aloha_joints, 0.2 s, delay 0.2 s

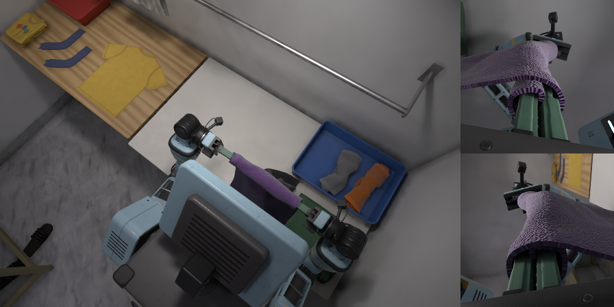R joints 62 4 5 123 92 -97 -116, 411 -82 434, 4 99 -10, 17 -10 -98, 3. L joints 62 13 8 120 101 -95 -119, 416 132 434, 4 -99 -10, -17 -11 98, 3. Torso joints 447. Base. Camera 198 -53 1267, 25 24 -94, 60 -80 -5
[1.077, 0.228, 0.135, 2.099, 1.763, -1.654, -2.073, 0.03, 1.084, 0.065, 0.082, 2.145, 1.606, -1.688, -2.033, 0.03, 0.447, 0.000, 0.000, 0.000]

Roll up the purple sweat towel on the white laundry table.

[1.079, 0.229, 0.134, 2.095, 1.764, -1.656, -2.074, 0.00, 1.087, 0.068, 0.085, 2.141, 1.610, -1.692, -2.032, 0.00, 0.447, 0.000, 0.000, 0.000]
